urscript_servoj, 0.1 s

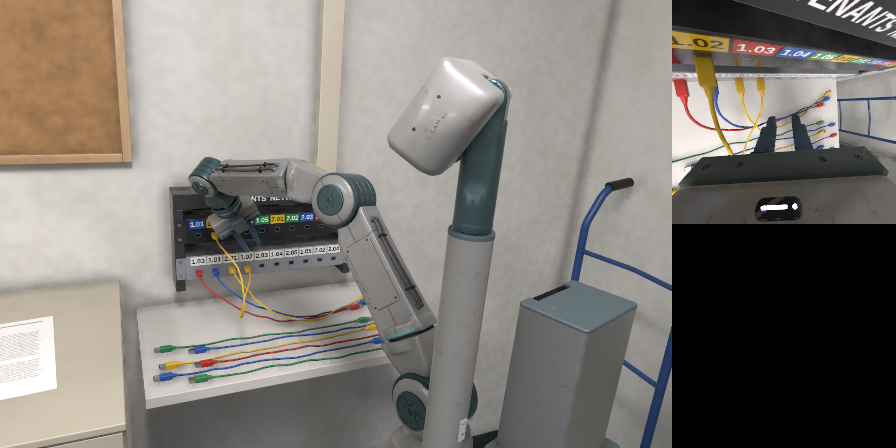R joints -3 34 18 66 -44 87 36, 664 11 219, 13 -55 -83, -26 -82 50, 22. Torso joints 372. Base. Camera -417 627 660, 74 -61 -30, -62 -78 5
servoj([-0.0456, 0.5936, 0.3188, 1.1486, -0.7733, 1.5108, 0.6280])
rq_move(205)
set_torso([0.372])
set_base([0.000, 0.000, 0.0000])

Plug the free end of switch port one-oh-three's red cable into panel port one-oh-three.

servoj([0.1344, 0.5201, 0.3683, 1.2530, -0.5586, 1.3454, 0.6309])
set_base([0.000, 0.000, 0.0005])
